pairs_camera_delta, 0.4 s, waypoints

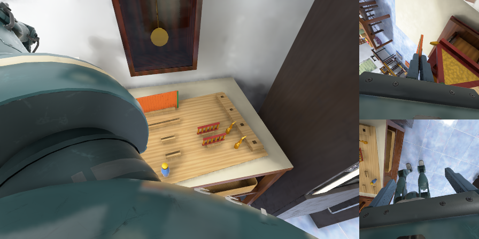R 375 92 148, 0 66 75, 66 56 -50, 110. L -576 -82 567, -36 93 12, 77 23 59, 5. Base. Head 49 49. Camera 627, 0 -66 -75

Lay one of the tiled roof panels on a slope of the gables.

R: position x=+0 y=+0 z=+0 | L: position x=+14 y=+4 z=+10 rotation rx=-0.1 ry=+0.0 rz=-0.1 grip=-5 | base forward=+0 left=+0 turn_left=+0.0
